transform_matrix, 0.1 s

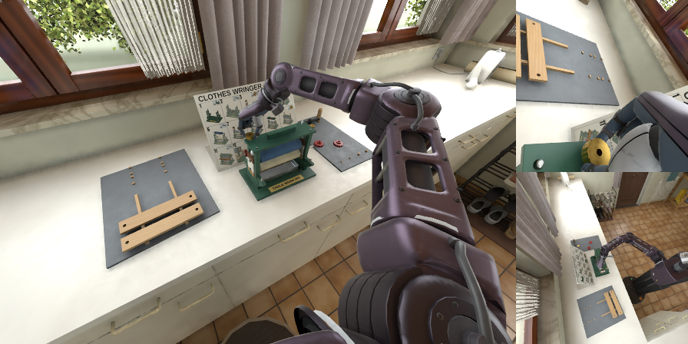R 576 -251 211, 0 0 -100, 65 76 0, 11, tips 13 23 104, 13 57 105, 5 38 52, -9 35 47, -18 35 43. Base. Head -28 46. Camera 123 -41 559, 61 -32 -72, -47 -88 0
matrix: -0.762 0.648 -0.001 0.576 0.648 0.762 -0.001 -0.251 0.000 -0.002 -1.000 0.211; gripper: 0.011; thumb: 0.013 0.023 0.104; index: 0.013 0.057 0.105; middle: 0.005 0.038 0.052; ring: -0.009 0.035 0.047; little: -0.018 0.035 0.043
base: 0.000 0.000 0.000
head: -0.487 0.803

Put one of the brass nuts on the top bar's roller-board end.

matrix: -0.571 0.821 -0.002 0.576 0.821 0.571 0.000 -0.250 0.002 -0.002 -1.000 0.211; gripper: 0.000; thumb: 0.015 0.038 0.099; index: 0.015 0.042 0.100; ring: -0.008 0.035 0.048
